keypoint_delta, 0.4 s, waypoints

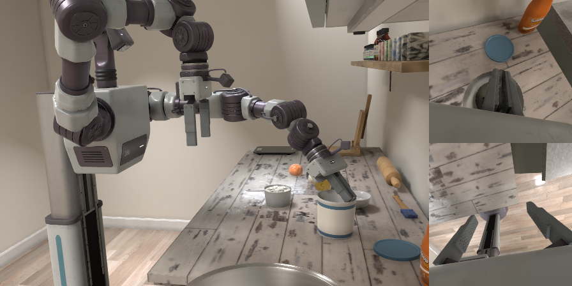R -45 158 964, 0 100 0, -25 0 -97, 104. L 343 367 1041, 46 72 -52, -76 1 -65, 8. Camera 470, -1 18 98, 100 5 0

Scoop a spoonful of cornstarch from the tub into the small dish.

R500500500 L488478472497517525488510509
